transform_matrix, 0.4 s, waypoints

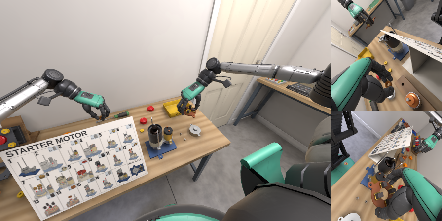R 424 -308 232, 0 -1 -100, 0 100 -1, 67, tips 16 6 124, 24 88 125, 6 87 125, -10 43 56, -22 42 51. L 552 105 219, 0 1 -100, 25 97 1, 12, tips 15 -31 124, 24 -55 125, 6 -60 125, -10 -42 59, -21 -40 54. Base. Camera 84 -33 600, 69 -30 -66, -39 -92 1
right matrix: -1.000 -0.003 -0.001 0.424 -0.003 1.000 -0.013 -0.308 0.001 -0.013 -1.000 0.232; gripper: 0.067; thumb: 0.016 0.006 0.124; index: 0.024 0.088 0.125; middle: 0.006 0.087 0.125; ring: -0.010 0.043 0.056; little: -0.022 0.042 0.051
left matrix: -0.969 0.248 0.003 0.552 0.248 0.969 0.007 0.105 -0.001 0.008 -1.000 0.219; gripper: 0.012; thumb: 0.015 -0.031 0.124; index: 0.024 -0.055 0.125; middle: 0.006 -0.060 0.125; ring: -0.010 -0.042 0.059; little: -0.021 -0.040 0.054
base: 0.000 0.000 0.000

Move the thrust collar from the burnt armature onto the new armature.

right matrix: -1.000 -0.003 -0.001 0.424 -0.003 1.000 -0.014 -0.308 0.001 -0.014 -1.000 0.232; gripper: 0.052; thumb: 0.015 0.016 0.124; index: 0.023 0.083 0.125; middle: 0.006 0.083 0.125; ring: -0.011 0.043 0.056
left matrix: -0.954 0.299 -0.002 0.554 0.299 0.954 0.012 0.147 0.005 0.011 -1.000 0.173; gripper: 0.000; thumb: 0.014 -0.036 0.123; index: 0.023 -0.055 0.125; middle: 0.006 -0.056 0.124; little: -0.021 -0.041 0.054
